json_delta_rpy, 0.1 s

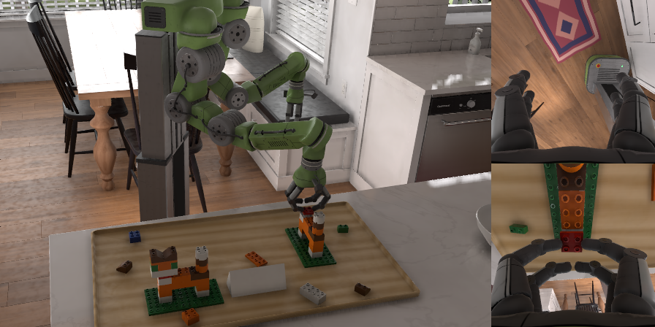R 443 -340 104, -4 6 -100, -90 -43 1, 25, tips 19 -22 131, 18 19 131, -18 9 127, -18 -10 127. L 316 397 73, 0 0 -100, 0 -100 0, 126, tips 18 74 147, 18 -74 147, -18 -74 147, -18 74 147. Base. Camera 530 -1779 982, -17 87 -46, 98 20 3

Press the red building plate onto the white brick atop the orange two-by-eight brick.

{"right": {"position": {"x": -0.3, "y": 0.2, "z": -1.3}, "rotation": {"roll": -0.1, "pitch": -0.5, "yaw": 0.0}, "grip": 0.08}}
